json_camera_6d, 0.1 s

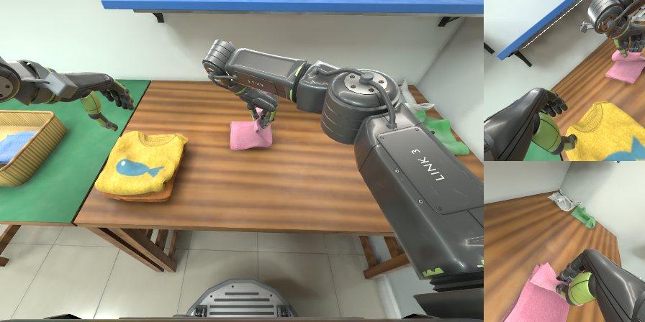R 57 -131 630, -1 55 84, 100 -6 4, 1, tips 15 36 124, 21 51 126, 4 51 127, -13 47 121, -28 49 109. L -285 -108 485, 12 49 86, -27 85 -45, 49, tips 15 -15 124, 21 -79 125, 4 -79 125, -12 -80 121, -27 -82 109. Base. Head 0 52. Camera 489, 0 -62 -78
{"right": {"position": [0.057, -0.131, 0.630], "rotation": [-0.070, -0.835, 0.546, 0.998, -0.055, 0.043], "gripper": 0.001, "thumb": [0.015, 0.036, 0.124], "index": [0.021, 0.051, 0.126], "middle": [0.004, 0.051, 0.127], "ring": [-0.013, 0.047, 0.121], "little": [-0.028, 0.049, 0.109]}, "left": {"position": [-0.285, -0.108, 0.485], "rotation": [0.956, 0.180, -0.231, -0.269, 0.850, -0.452], "gripper": 0.049, "thumb": [0.015, -0.015, 0.124], "index": [0.021, -0.079, 0.125], "middle": [0.004, -0.079, 0.125], "ring": [-0.012, -0.080, 0.121], "little": [-0.027, -0.082, 0.109]}, "base": [0.000, 0.000, 0.000], "head": [-0.001, 0.899]}

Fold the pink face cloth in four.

{"right": {"position": [0.044, -0.123, 0.639], "rotation": [-0.070, -0.835, 0.546, 0.998, -0.053, 0.046], "gripper": 0.000, "thumb": [0.021, 0.077, 0.102], "index": [0.018, 0.026, 0.113], "middle": [0.005, 0.035, 0.118], "ring": [-0.013, 0.047, 0.121], "little": [-0.028, 0.050, 0.109]}, "left": {"position": [-0.286, -0.108, 0.486], "rotation": [0.956, 0.180, -0.232, -0.270, 0.851, -0.451], "gripper": 0.049, "thumb": [0.015, -0.014, 0.124], "index": [0.021, -0.079, 0.125], "middle": [0.004, -0.079, 0.125], "ring": [-0.012, -0.080, 0.121], "little": [-0.027, -0.082, 0.109]}, "base": [0.000, 0.000, 0.000], "head": [0.001, 0.899]}
